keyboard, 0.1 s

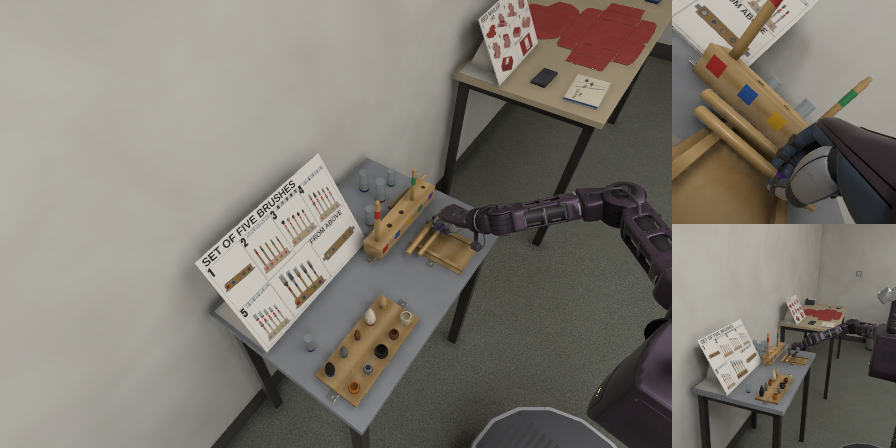R 229 1034 807, -27 94 21, -74 -34 58, 7, tips 13 30 104, 20 50 105, 5 49 106, -8 34 53, -18 33 48. Base. Camera 1058, -5 77 63, 100 7 0

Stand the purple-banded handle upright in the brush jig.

> r6 x7 ring 0 0 -1
